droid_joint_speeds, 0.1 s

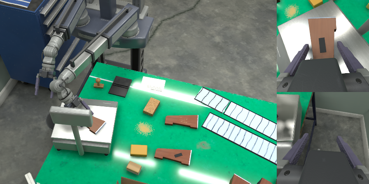R joints -4 5 19 0 -42 0, 649 -128 144, 74 5 -67, 7 -100 0, 80. L joints -15 121 131 -41 -91 91, 717 150 124, 16 64 -76, 97 -24 0, 80. Torso joints 575. Camera 1522 653 1550, -59 -16 -79, -29 96 2

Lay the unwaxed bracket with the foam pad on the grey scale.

[0.00, 0.000, 0.000, 0.00, 0.00, 0.00, 0.00, -0.15, -0.010, -0.010, -0.50, -0.08, 0.02, 0.00, 0.000]
